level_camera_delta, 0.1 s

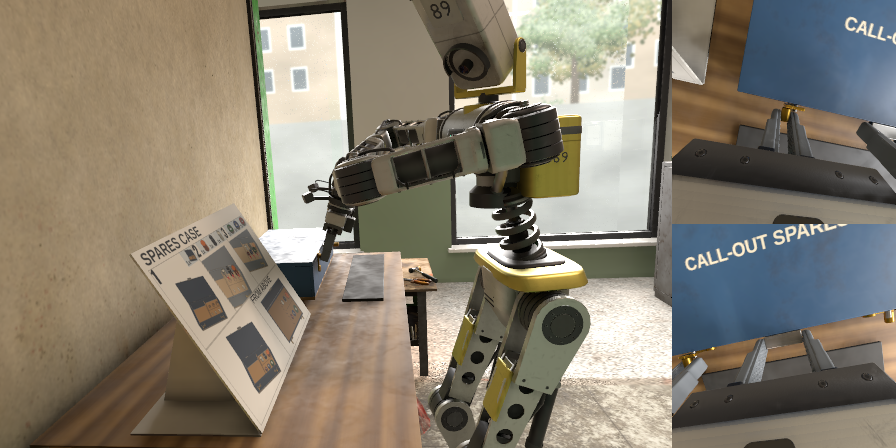R -40 303 1286, -31 95 3, 10 0 99, 50. L -46 306 1145, -34 94 2, 10 1 100, 12. Base. Camera 403, -1 19 98, 100 6 0

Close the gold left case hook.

R500502500500500499494 L501501507502501500496 B500500500
